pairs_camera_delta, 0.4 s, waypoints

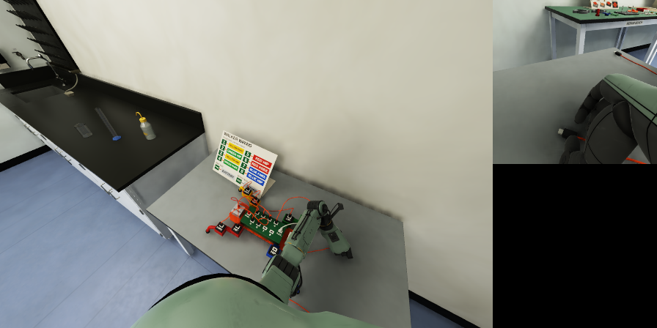R 472 401 810, 49 54 69, 19 70 -69, 12, tips 23 34 129, 23 78 130, 8 53 90, -14 49 79. Base. Head -24 44. Camera 869, 0 -72 -69

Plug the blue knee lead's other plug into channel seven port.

position x=+4 y=+15 z=+12 rotation rx=+0.0 ry=+0.7 rz=+1.4 thumb thumb_x=+0 thumb_y=+0 thumb_z=+0 index index_x=+0 index_y=+0 index_z=+0 middle middle_x=+0 middle_y=+0 middle_z=-1 ring ring_x=+0 ring_y=+0 ring_z=-1 | base forward=+0 left=+0 turn_left=+0.0
